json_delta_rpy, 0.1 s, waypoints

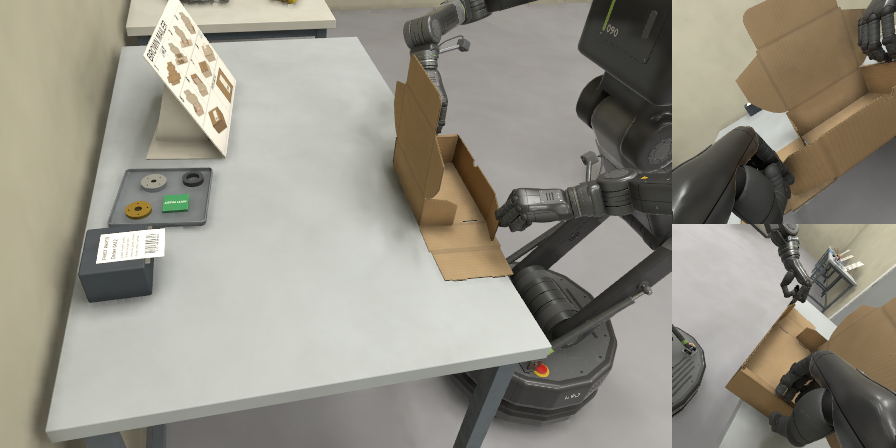R 400 -137 894, 0 2 -100, 5 100 2, 20, tips 15 29 124, 21 64 125, 4 65 125, -12 65 121, -27 67 109. L 361 183 852, 33 -30 -90, -89 22 -40, 0, tips 21 -44 81, 17 -47 124, 6 -44 74, -10 -40 66, -22 -38 59. Base. Camera 925 904 1551, -21 -73 -65, -97 24 4

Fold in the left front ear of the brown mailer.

{"right": {"position": {"x": -1.8, "y": -3.0, "z": -11.5}, "rotation": {"roll": -1.2, "pitch": 0.3, "yaw": 0.1}, "grip": 0.25, "thumb": {"thumb_x": 0.1, "thumb_y": -0.1, "thumb_z": 0.0}, "index": {"index_x": 0.5, "index_y": 5.3, "index_z": 1.2}, "middle": {"middle_x": -0.1, "middle_y": -0.7, "middle_z": 0.1}, "ring": {"ring_x": 0.0, "ring_y": 0.4, "ring_z": 0.0}, "little": {"little_x": 0.2, "little_y": -0.3, "little_z": 0.0}}, "left": {"position": {"x": 39.9, "y": -38.5, "z": 6.4}, "rotation": {"roll": 1.8, "pitch": 6.8, "yaw": -3.1}, "thumb": {"thumb_x": -1.3, "thumb_y": -0.9, "thumb_z": -0.3}, "index": {"index_x": -0.8, "index_y": -0.9, "index_z": 0.4}, "middle": {"middle_x": 0.4, "middle_y": -0.6, "middle_z": 0.8}, "ring": {"ring_x": -0.2, "ring_y": 0.8, "ring_z": 0.2}, "little": {"little_x": 0.1, "little_y": 0.0, "little_z": -0.1}}, "base": {"forward": -0.2, "left": -0.1, "turn_left": 0.0}}
